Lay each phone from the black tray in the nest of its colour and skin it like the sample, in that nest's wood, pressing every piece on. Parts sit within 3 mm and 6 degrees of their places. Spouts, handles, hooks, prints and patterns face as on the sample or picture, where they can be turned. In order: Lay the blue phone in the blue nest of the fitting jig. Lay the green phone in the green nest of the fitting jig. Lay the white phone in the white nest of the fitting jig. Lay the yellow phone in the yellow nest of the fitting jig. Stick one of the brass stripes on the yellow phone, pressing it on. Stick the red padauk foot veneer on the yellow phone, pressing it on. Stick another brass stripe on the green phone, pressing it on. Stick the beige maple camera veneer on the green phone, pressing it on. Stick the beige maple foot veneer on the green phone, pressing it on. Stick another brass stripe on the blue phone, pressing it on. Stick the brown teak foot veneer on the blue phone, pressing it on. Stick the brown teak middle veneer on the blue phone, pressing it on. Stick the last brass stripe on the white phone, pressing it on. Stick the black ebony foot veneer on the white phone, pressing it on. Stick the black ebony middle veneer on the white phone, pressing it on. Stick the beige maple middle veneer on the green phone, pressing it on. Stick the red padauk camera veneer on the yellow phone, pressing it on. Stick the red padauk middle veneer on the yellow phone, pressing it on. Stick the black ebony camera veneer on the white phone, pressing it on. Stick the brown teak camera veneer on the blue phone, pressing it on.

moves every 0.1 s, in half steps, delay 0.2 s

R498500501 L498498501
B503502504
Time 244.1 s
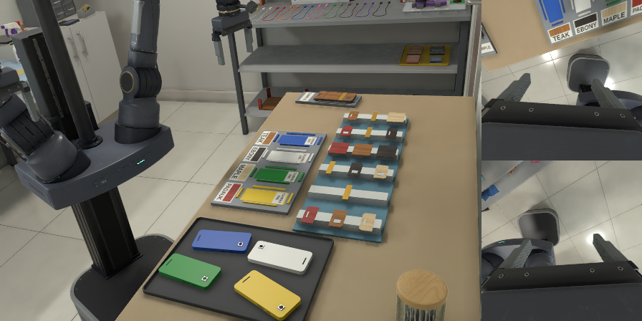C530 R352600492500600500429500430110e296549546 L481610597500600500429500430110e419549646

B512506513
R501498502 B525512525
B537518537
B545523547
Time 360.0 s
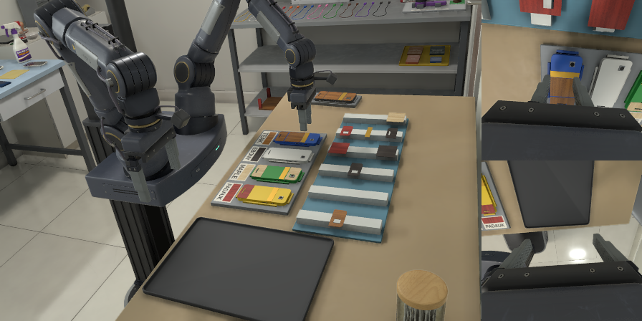C530 R440623453500600500461500408110e393549513 L532663574500600500461500408049e493561624

L603498484
L603500484
L596502485
L588508487
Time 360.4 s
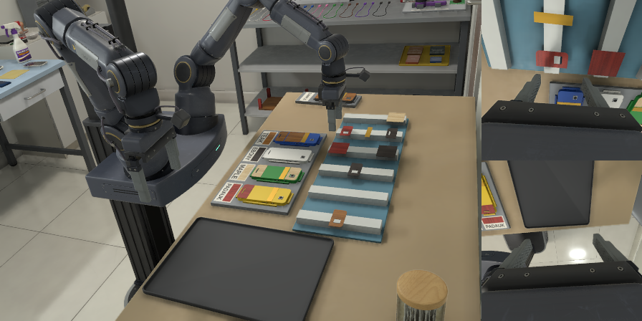C530 R440623453500600500461500408110e392549513 L551663571499600500461500408073e501569620

L567512488
L542514494
L521514498
L506508501
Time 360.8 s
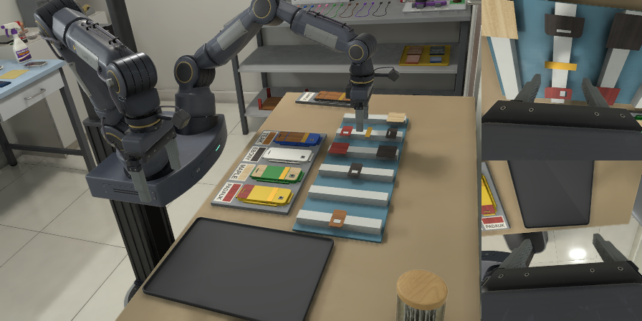C530 R440623453500600500461500408110e392549513 L570665568499600500461500408073e511584612

L501502502
hold
hold
L500508500
L502518499
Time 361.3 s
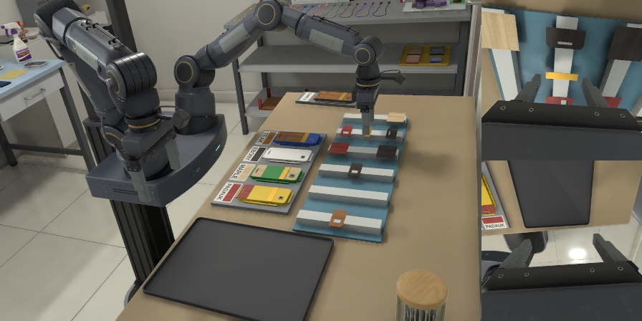C530 R440623453500600500461500408110e392549513 L572667567500600500461500408073e511585612

L501522502
L499516503
L498510501
L498504501500500500487
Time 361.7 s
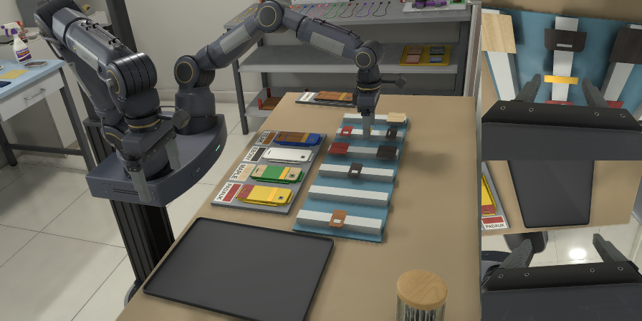C530 R440623453500600500461500408110e392549513 L573670567500600500461500408073e512587611

L498502501
hold
L498502501
hold
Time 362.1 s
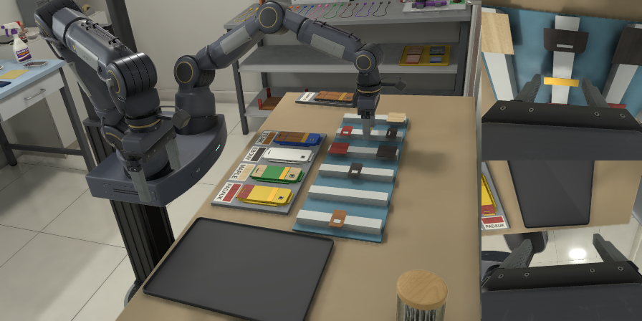C530 R440623453500600500461500408110e392549513 L572672567500600500461500408073e512588611

L498500501
hold
hold
hold
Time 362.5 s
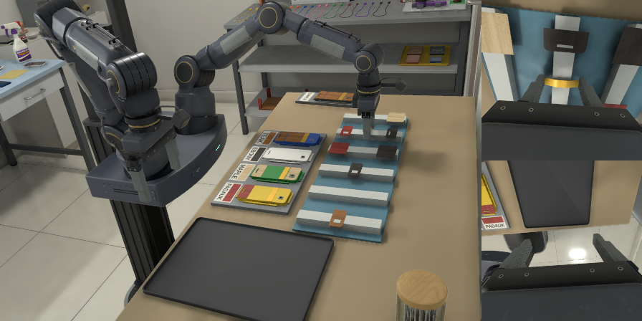C530 R440623453500600500461500408110e392549513 L572672567500600500461500408060e513588611

L498500501
L498498501
L498490501
L497480502
L484470498
L467464494
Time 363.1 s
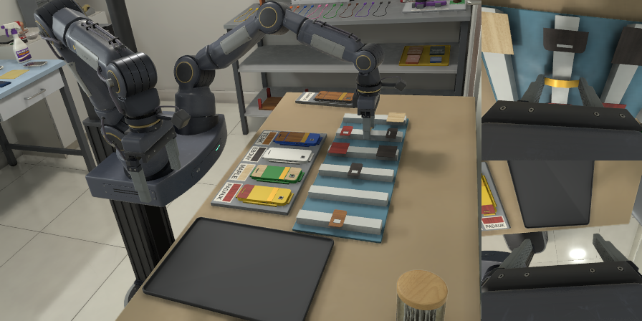C530 R440623453500600500461500408110e392549513 L572670567500600500461500408060e512587611

L436470483
L410480474
L395490470
L393494471
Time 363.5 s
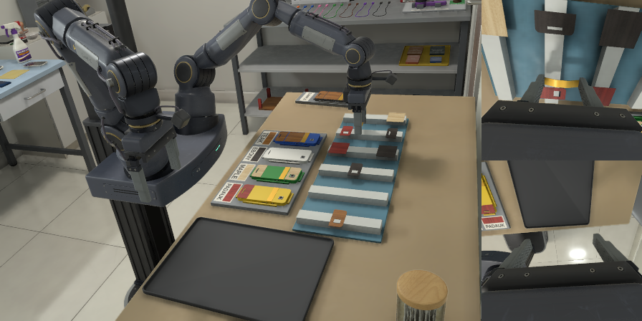C530 R440623453500600500461500408110e392549513 L563665564500600500461500408060e508580612

L391498470
L389498469
L391500470e465470495
L393502471
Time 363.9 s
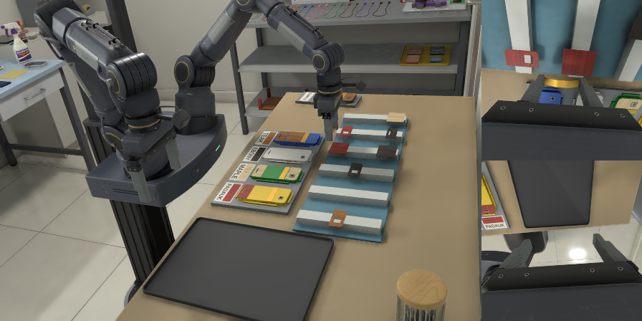C530 R440623453500600500461500408110e392549513 L540664558500600500461500408060e499569612

L403510474
L422516478
L453520488
L478518496
